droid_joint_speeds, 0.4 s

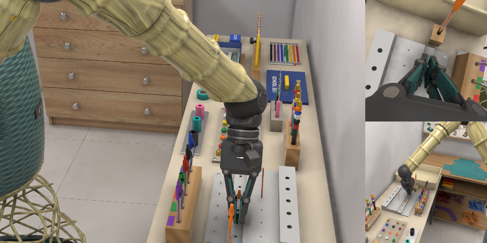R joints 142 23 20 111 -65 -65 147, 684 -310 57, -4 -42 -91, -99 12 -1, 5. Torso joints 463. Camera 598 -1084 744, -3 85 -52, 100 3 0

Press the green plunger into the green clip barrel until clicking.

[0.23, 0.05, 0.07, -0.04, 0.15, -0.24, -0.18, 1.00, 0.001]
